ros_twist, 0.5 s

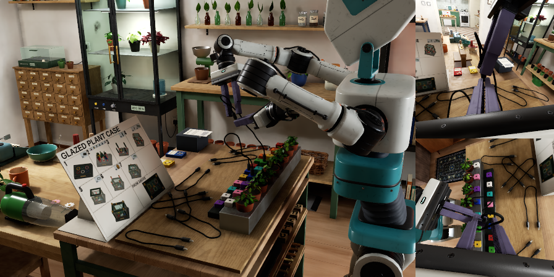R 520 -31 280, -30 36 -88, 91 -16 -38, 33. L 498 -27 246, 85 -33 -40, -26 -94 23, 4. Base. Camera -56 1386 721, 41 -85 -33, -90 -43 -3

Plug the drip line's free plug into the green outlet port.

right_twist: {linear: {x: 0.001, y: 0.011, z: -0.002}, angular: {x: 0.01, y: 0.00, z: -0.01}}
right_gripper: {position: 0.000}
left_twist: {linear: {x: 0.000, y: 0.001, z: 0.000}, angular: {x: 0.00, y: 0.00, z: 0.00}}
left_gripper: {position: 0.000}
cmd_vel: {linear: {x: 0.000, y: 0.000}, angular: {z: 0.000}}
